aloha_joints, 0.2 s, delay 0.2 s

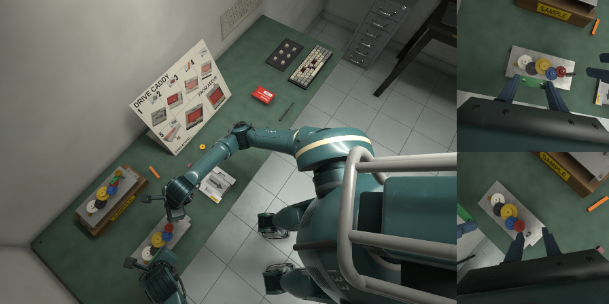R joints 48 31 -48 101 -137 91 32, 534 -145 137, 38 10 -92, 27 -96 0, 37. L joints 57 15 -57 84 -132 80 15, 565 3 141, 35 -30 -89, -63 -78 1, 53. Torso joints 432. Base. Camera 319 9 961, -1 -41 -91, -100 6 -2
[0.997, 0.258, -0.997, 1.469, -2.306, 1.398, 0.266, 0.48, 0.833, 0.543, -0.834, 1.770, -2.384, 1.590, 0.565, 0.33, 0.432, 0.000, 0.000, 0.000]

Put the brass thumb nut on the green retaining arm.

[1.000, 0.070, -1.091, 1.382, -2.410, 1.376, 0.384, 0.38, 0.732, 0.763, -0.749, 1.820, -2.235, 1.606, 0.510, 0.33, 0.432, 0.000, 0.000, 0.000]
